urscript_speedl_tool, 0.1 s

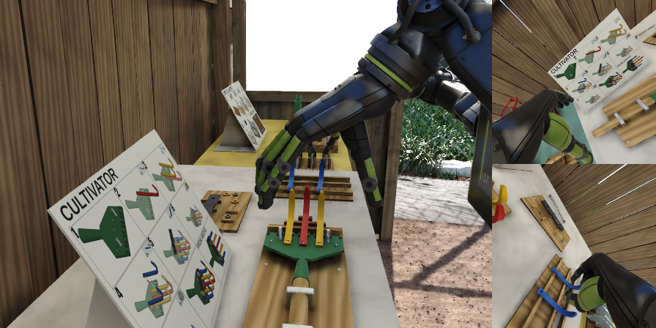R 195 307 1179, 0 93 37, -99 -4 12, 10, tips 15 29 124, 15 65 126, 6 43 74, -10 40 66, -21 39 60. L 83 178 480, 0 100 0, 99 0 -16, 96, tips 15 12 123, 21 -106 124, 4 -106 125, -13 -107 122, -28 -104 102. Base. Camera 451, 0 28 96, 100 1 0

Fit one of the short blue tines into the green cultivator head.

speedl(in_tool([-0.162, -0.020, 0.128, -0.03, 0.07, -0.02]), a=5) # right
rq_move(227) # right
set_thumb([0.000, 0.000, 0.000]) # right
set_index([0.000, 0.000, 0.000]) # right
set_middle([0.000, 0.000, 0.000]) # right
set_ring([0.000, 0.000, 0.000]) # right
set_little([0.000, 0.000, 0.000]) # right
speedl(in_tool([0.000, 0.000, 0.000, 0.00, 0.00, 0.00]), a=5) # left
rq_move(0) # left
set_thumb([0.000, 0.000, 0.000]) # left
set_index([0.000, 0.000, 0.000]) # left
set_middle([0.000, 0.000, 0.000]) # left
set_ring([0.000, 0.000, 0.000]) # left
set_little([0.000, 0.000, 0.000]) # left
set_base([0.000, 0.000, 0.00])
